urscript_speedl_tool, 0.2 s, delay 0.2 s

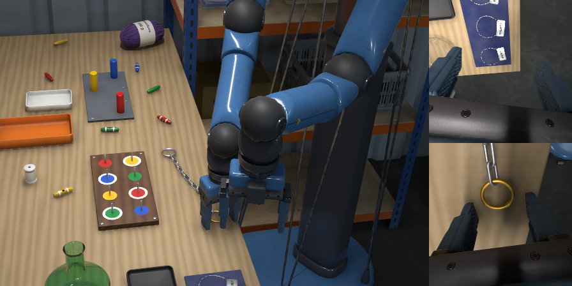R 62 1087 1255, 0 100 0, 89 0 45, 62. L 108 849 976, 0 100 0, 100 0 -7, 94. Base. Camera 1099, 3 57 82, 100 -5 0

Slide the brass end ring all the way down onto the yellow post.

speedl(in_tool([-0.001, -0.001, 0.003, -0.02, 0.00, -0.01]), a=5) # right
rq_move(214) # right
speedl(in_tool([0.000, 0.000, 0.000, 0.00, 0.00, 0.00]), a=5) # left
rq_move(0) # left
set_base([0.000, 0.000, 0.00])
